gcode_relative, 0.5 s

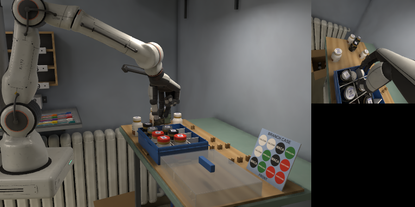R 550 204 139, 0 2 -100, 48 88 1, 41, tips 21 36 176, 34 98 178, 9 98 178, -14 57 94, -30 56 84. Base. Camera 492 -1003 446, 3 98 -21, 100 -3 -1

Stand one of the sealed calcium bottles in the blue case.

G91 G1 X-73.5 Y90.6 Z0.1 A-0.5 B-0.2 C-0.1 S43.6
M100 (thumb) 0.1 -1.7 0.0
M100 (index) 0.2 1.1 0.0
